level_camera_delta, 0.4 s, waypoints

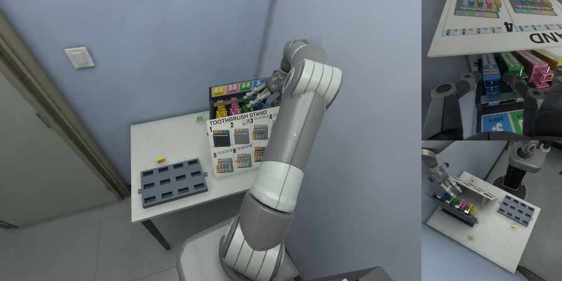R 295 585 766, -15 98 11, -97 -13 -19, 47, tips 0 -36 176, 30 124 157, 0 34 178, -30 123 158. Base. Head -23 49. Camera 819, 0 75 66, 100 0 0

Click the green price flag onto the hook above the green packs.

R469442501497526501501t500500500i500500500m500501500r500501499 E501500
